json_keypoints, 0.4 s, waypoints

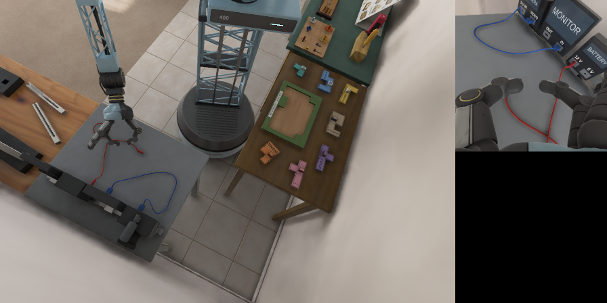R 577 -439 86, 84 17 -51, 36 -89 29, 26, tips 0 -25 158, 30 125 157, 0 24 160, -30 124 157. Base. Camera 988 -113 1113, -37 11 -92, -3 99 13
{"arm": {"points": [475.7, -459.5, 147.5, 568.5, -418.6, 79.4, 585.0, -459.1, 92.9], "thumb": [0.0, -25.4, 158.1], "index": [30.3, 124.7, 156.7], "middle": [0.0, 23.7, 160.5], "ring": [-30.3, 124.5, 157.1]}, "base": [0.0, 0.0, 0.000]}

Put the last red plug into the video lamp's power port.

{"arm": {"points": [472.6, -480.7, 136.2, 525.5, -400.7, 60.5, 560.3, -429.7, 68.0], "thumb": [0.0, -25.6, 158.1], "index": [30.3, 124.8, 156.7], "middle": [0.0, 23.7, 160.4], "ring": [-30.3, 124.5, 157.0]}, "base": [-0.1, 0.0, 0.000]}
